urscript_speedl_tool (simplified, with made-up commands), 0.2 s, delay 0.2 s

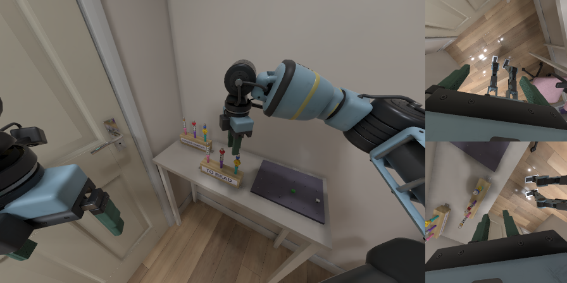R 66 285 354, 0 100 0, 24 0 -97, 30. L -211 243 86, 0 100 0, 97 0 26, 110. Base. Camera 1340, 0 60 80, 100 0 0

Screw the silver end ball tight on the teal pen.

halt
